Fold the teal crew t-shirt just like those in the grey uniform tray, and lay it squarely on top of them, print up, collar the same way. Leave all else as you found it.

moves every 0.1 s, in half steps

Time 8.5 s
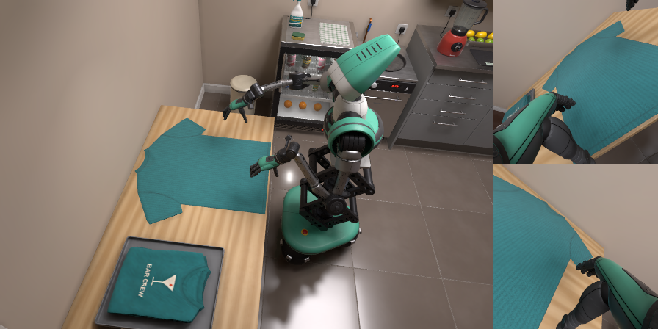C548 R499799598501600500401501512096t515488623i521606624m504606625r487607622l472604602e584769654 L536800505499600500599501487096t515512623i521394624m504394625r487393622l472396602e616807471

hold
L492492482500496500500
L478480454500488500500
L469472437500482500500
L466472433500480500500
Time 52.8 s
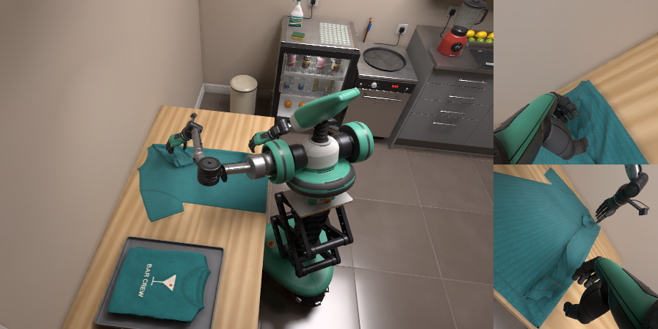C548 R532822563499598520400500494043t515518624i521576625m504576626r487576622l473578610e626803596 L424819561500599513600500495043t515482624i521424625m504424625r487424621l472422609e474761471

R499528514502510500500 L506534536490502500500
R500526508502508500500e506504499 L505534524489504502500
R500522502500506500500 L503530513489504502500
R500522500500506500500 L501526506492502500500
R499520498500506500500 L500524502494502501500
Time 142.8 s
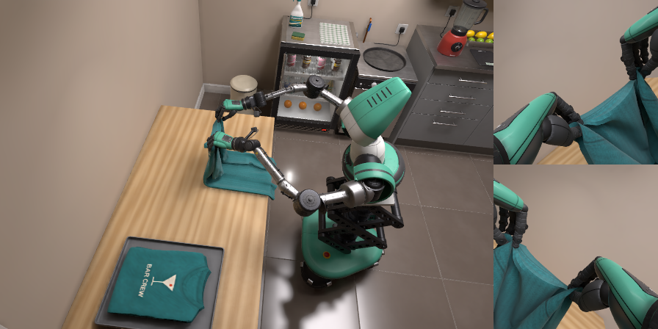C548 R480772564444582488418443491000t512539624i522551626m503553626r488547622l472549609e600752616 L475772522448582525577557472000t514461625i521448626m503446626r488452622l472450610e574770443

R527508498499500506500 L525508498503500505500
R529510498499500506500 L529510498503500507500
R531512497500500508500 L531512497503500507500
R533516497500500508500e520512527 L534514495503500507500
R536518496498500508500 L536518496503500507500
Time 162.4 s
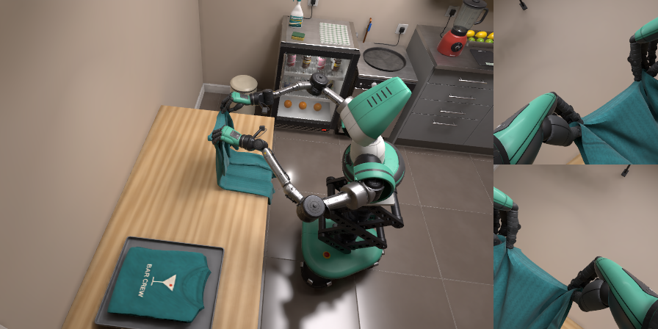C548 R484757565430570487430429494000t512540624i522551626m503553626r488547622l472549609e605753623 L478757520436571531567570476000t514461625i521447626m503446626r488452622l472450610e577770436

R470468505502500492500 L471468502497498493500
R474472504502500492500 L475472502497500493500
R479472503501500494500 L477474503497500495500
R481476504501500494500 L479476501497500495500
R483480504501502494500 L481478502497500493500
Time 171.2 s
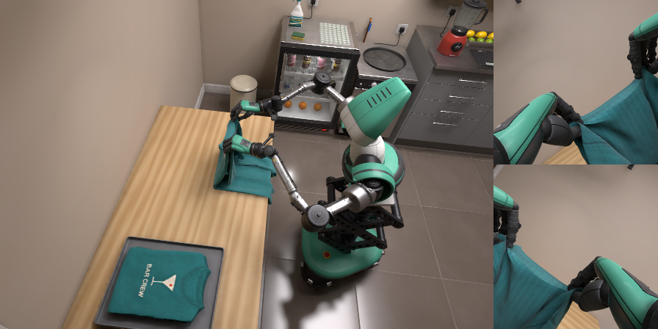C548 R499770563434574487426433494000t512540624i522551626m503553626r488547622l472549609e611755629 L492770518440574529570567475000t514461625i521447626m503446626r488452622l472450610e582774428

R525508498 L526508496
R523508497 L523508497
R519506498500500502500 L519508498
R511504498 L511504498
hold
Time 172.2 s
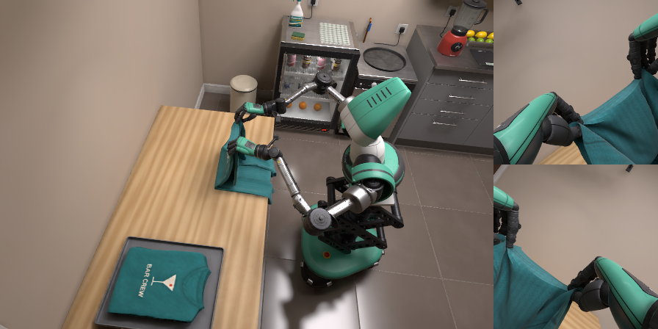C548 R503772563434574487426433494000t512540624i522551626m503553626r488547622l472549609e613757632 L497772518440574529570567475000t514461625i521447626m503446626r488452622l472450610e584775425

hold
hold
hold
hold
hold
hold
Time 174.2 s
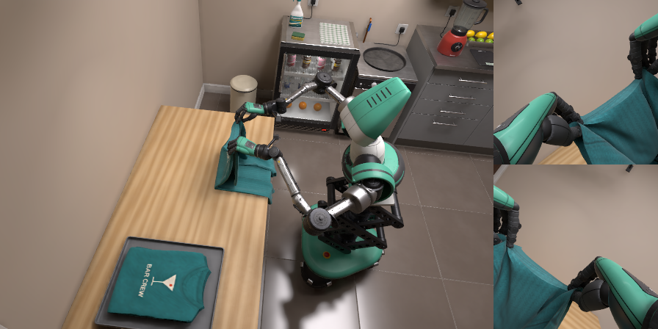C548 R503771563434574487426433494000t512540624i522551626m503553626r488547622l472549609e613756632 L497771517440574529570567475000t514461625i521447626m503446626r488452622l472450610e584775425

R515480499501500502500 L509482498
R519480498 L511480498501500502500
R521480497499500504500 L513478499501500504500
R521480497 L515482499
R523486497499500504500 L517486498501500502500
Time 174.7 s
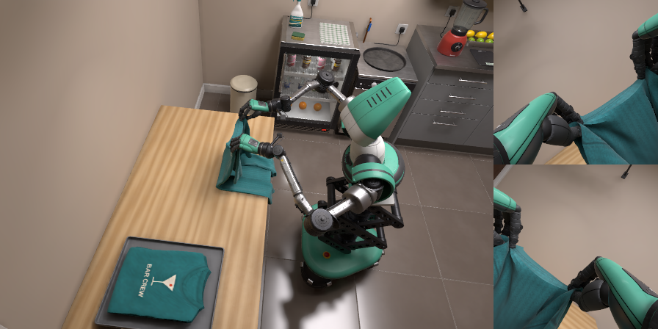C548 R508766562432572487428431494000t512540624i522551626m503554626r488547622l472549609e616756634 L500766517438572530568569476000t514461625i521447626m503446626r488452622l472450610e584774424

R525490498499500504500e514494509 L521490497501500504500e509494488
R527498498499500504500 L526498496
R530506497499500504500 L530506495501500502500
R531518497 L532518495501500502500
R534526495500500502500 L534526495501498504500
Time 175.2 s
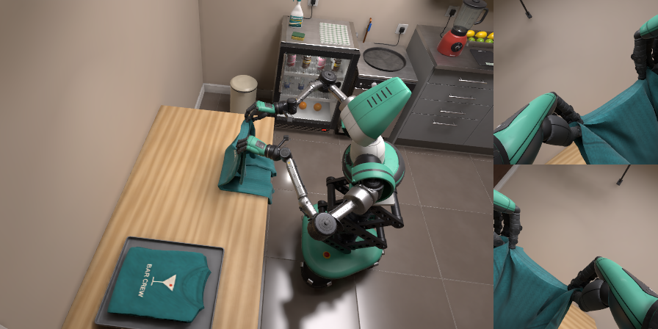C548 R516768561430570487430429495000t512540624i522551626m503554626r488547622l472549609e620757636 L508768516435570531566572477000t514461625i521447626m503446626r488452622l472450610e587775420

R536532496499500504500 L536532496501498504500
R536538496501500504500 L536536496501500502500
R531538497 L532538495501500502500
R530538497500500502500 L530538495501500502500
R528536496e511512507 L526536496
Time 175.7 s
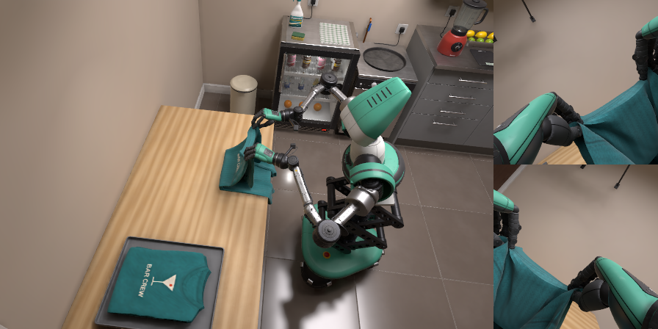C548 R525778560427567487433426495000t512540624i522551626m503554626r488547622l472549609e624763640 L516778515433567532564574478000t514461625i521447626m503446626r488452622l472450610e592781415

R523530497500500502500 L521530497
R513516499 L513516499500500500500
L504504499
hold
hold
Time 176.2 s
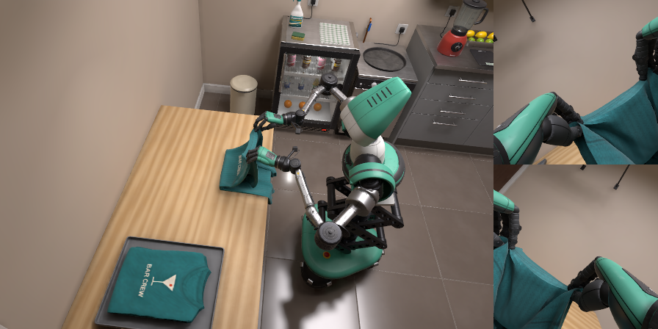C548 R527781560427567487433426495000t512540624i522551626m503554626r488547622l472549609e625764640 L518781515433567532564574478000t514461625i521447626m503446626r488452622l472450610e594782414

hold
hold
hold
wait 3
R504492501500500502500 L504494499501500502500
R506486499499500504500 L506488499501500504500
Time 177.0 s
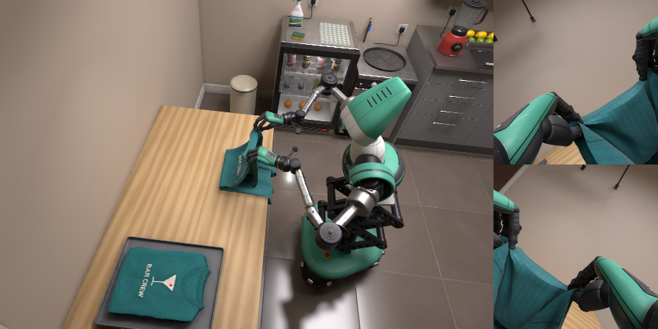C548 R527781560427567486433426495000t512540624i522551626m503554626r488547622l472549609e625764640 L519781515433567532563574478000t514461625i521447626m503446626r488452622l472450610e594782414

R508484500499500504500 L509484498501500504500
R508482500499500504500 L509482498501498504500
R510482500499502506500 L511482498503498505500
R511484498501502506500 L513484499503500505500
R513490499501500506500 L515490497503500507500e506494493
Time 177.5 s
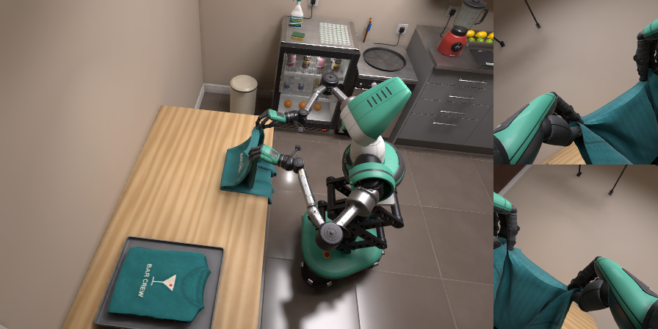C548 R529776559424563487437423496000t512540624i522551626m503554626r488547622l472549609e626764641 L521776514430563533560577480000t514461625i521447626m503446626r488452622l472450610e595782413

R515494499498500508500 L515494497503500507500
R518506500498500508500 L517504498503500507500
R521516499498500508500 L519514496503500507500
R523528497500500508500 L523528497503498507500
R526538496500500508500e507516504 L526538496504498507500
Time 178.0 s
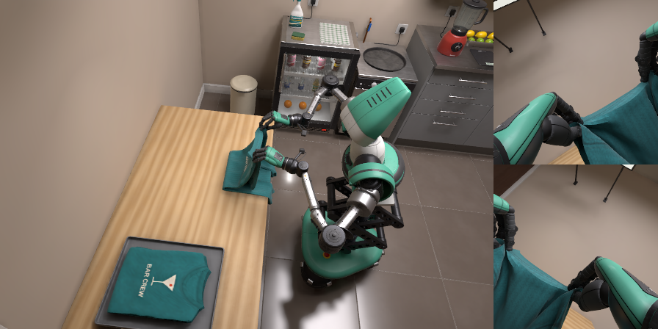C548 R534779559419557486443418496000t512540624i522551626m503554626r488547622l472549609e628768642 L526779514426558534555582482000t514461625i521447626m503446626r488452622l472450610e598784411

R530548497498500508500e509522504 L530548497504500509500
R531556497498502508500e504524501 L534554495502500509500
R536564496498502508500e504530501 L536560496503500507500
R536564494498500508500 L536564494504500507500
R538568494498500508500 L538566494504500509500
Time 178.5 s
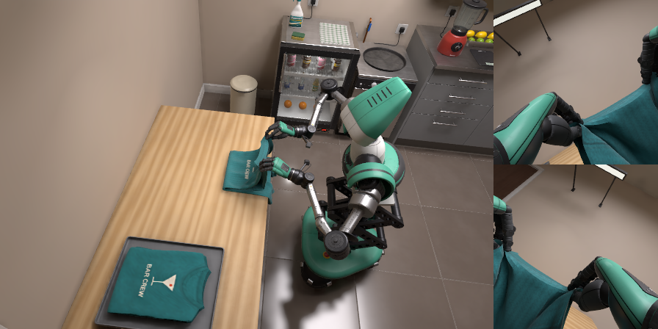C548 R543794558415551486449414498000t512540624i522551626m503554626r488547622l472549609e630775643 L535794512422551536549586485000t514461625i521447626m503446626r488452622l472450610e605791408

R538568494500500508500 L538568494502498509500
R536564496500500508500 L536564496503498507500
R534560495499500506500e497528493 L534560495503500507500
R534556495499500506500e494526492 L531556497503500507500
R530552497500500508500 L530550497503500507500
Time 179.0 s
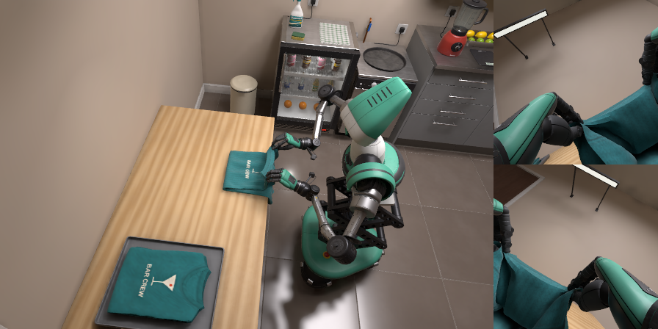C548 R552811556411544486455410499000t512541624i522551626m503554626r488547622l472549609e630784641 L544811511418544536543590487000t514461625i521447626m503446626r488452622l472450610e611798407

R527548498501500506500 L528546496503500507500r500501500e507516504
R525542498499500506500 L526540496503500505500
R523538497 L521536497503498505500
R519534496499502504500 L519534496501498504500
R517528498499502504500 L517530498501500504500
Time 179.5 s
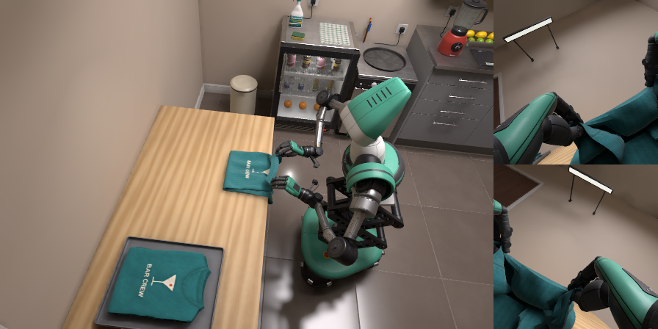C548 R559822556409539486460408500000t512541624i522551626m503554626r488547622l472549609e629791639 L551822510416539537538592490000t514461625i521447626m503446626r488452622l472450610e613803408

R515524499499500504500 L515524499
R510514500 L508514500501500502500
L504504499
R500500500
hold
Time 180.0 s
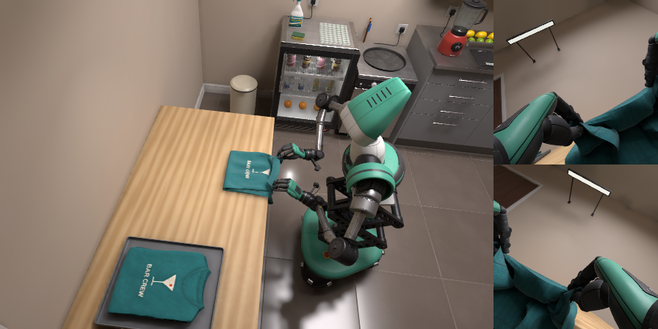C548 R561825555408538486462408500000t512541624i522551626m503554626r488547622l472549609e629793638 L553825510415537537536593490000t514461625i521447626m503446626r488452622l472450610e614805409

hold
hold
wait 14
R506504499501500506500 L507504497501498504500
R513508499500500510500 L515508497504498509500
R515510499497500512500 L519510498504500511500
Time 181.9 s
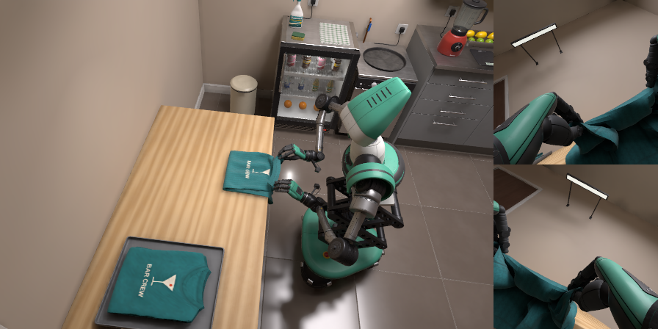C548 R562826555407533485466406500000t512541624i522551626m503554626r488547622l472549609e629795637 L555826510413533537532594492000t514461625i521447626m503446626r488452622l472450610e615806409

R513508499497502512500e489512487 L521508497504500511500
R515510499499502512500 L521508497506500512500
R513508497499500512500 L519508498506498512500
R509506498498500508500 L511506498
hold
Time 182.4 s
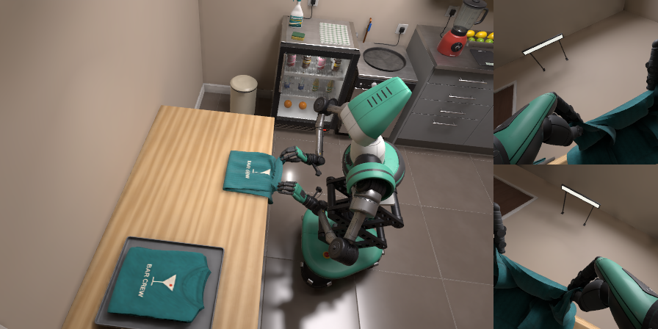C548 R565828555404524486475403502000t512541624i522551626m503554626r488547622l472549609e627798634 L559828509411524538525597496000t514461625i521447626m503446626r488452622l472450610e616809411

L500500500
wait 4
R502500500t507533483i497479490m502489494r500501500l500501500 L502500499501500502500t505464481i498521490m501510495r499500500
R502502500501500502500t504513496i499498499m501505500r498516504l494514503 Lt502484495i499503499m500494501r498484504l496487503
R504502501501500504500t503474504i500533504m500534503r498538505l495538501 L502502500501500502500t501524503i500469503m500472503r497461504l495463500
R504502501499500504500t503450500i500553499m500547500r497553500l499546495 L502502500t502548500i500454500m501452500r501446499l500451494
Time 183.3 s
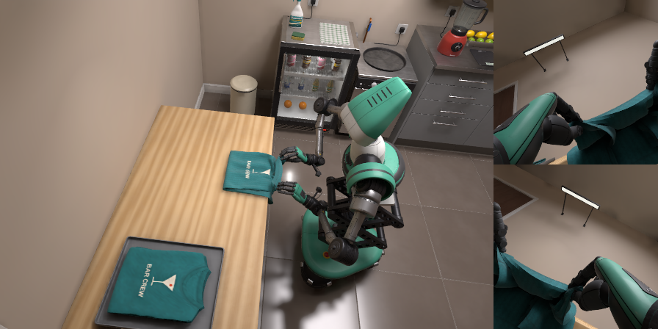C548 R565828555404523486477403502005t513540624i522558628m504564628r486564626l466565613e627799634 L559828509410523538523597496006t514460625i521441628m503437628r485435626l468436612e616809411

Rt503447499i499548497r501538497l505535492 L504502499501500502500t501553498i500451496r501463497l503462491
R502500499499500504500t501467495i499527494r503519496 L504502499501500504500i500473494m501478497r503483497l504481493
R505502497499500506500i499508497m500510497r503510497l503508496 L504504499501500506500t500513497i500490497m500491498r501492497l502492496
R507506497499500506500i500503499m500505498l501506496e505516495 L506506499503500507500
R506508499498500508500e509518496 L506506499503500507500m500497499
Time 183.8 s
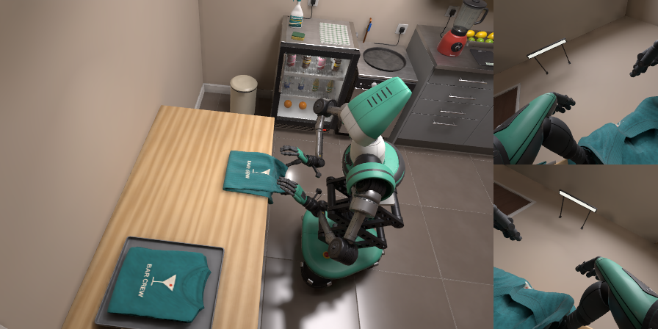C548 R566829555403519486481402503096t515488623i521602625m504605625r488606622l472601604e627801633 L560829509409518538519598498096t515513623i521394624m504395626r487395622l471396603e616811412

R506506501500500508500m500501500e509516496 L506506499503500507500
R506506499500500508500 L506506499503500507500
R509508498498502508500 L506506499503500507500
R507506497498502508500 L506504499504500507500
R506506499499500506500e507514496 L506506499504498507500
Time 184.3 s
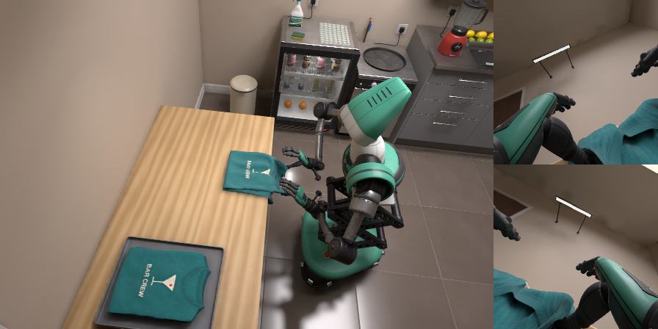C548 R568831554402511487489401504096t515487622i521605624m504606625r488607622l473601604e627805631 L562831509409511539513599501096t515513623i521394624m504394625r487393621l472396603e616813414

R506506499499500506500e513516497 L508506500503498507500
R508506500500500508500e512516494 L508508500503500507500
R506506499500500508500 L506506499503500507500
R506508499498500508500 L506508499503500507500
R504506499498500508500 L506506499503500507500
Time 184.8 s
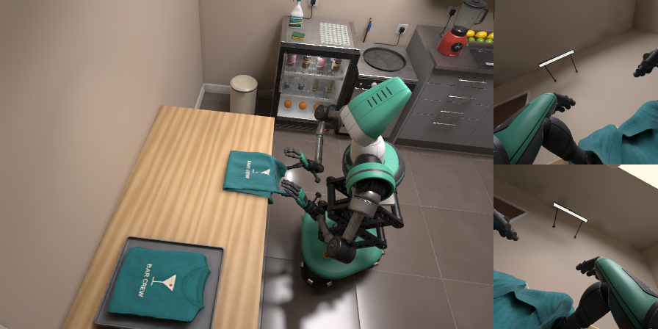C548 R570832554401504486495400505096t515487622i521605624m504606625r488607622l473601604e629808630 L564832509408504538506600503096t515513623i521394624m504394625r487393621l472396603e616815416

R504506499499500506500e507512496 L504506499503500507500
R504506499499500504500e513514497 L502506499503500507500
R504506501501502504500e511514496 L504506501
R504506499501500506500 L504504501501498504500
R504506499499500506500 L504506499503498507500
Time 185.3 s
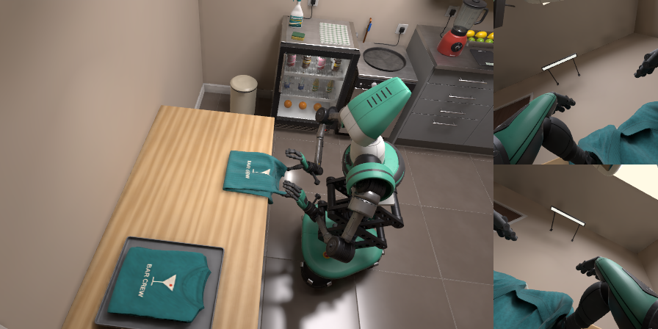C548 R571834554401499487501400505096t515487622i521605624m504606625r488607622l473601604e631812628 L565834509407499538501600505096t515513623i521394624m504394625r487393621l472396603e616818418

R504506501499500506500 L502506499503500507500
R504506499499500506500 L504506499503500505500
R504506499499500506500 L504506499501500504500
R504506499499500506500e508512494 L504506501501500504500
R502506500499500506500e514514493 L502506500503500505500
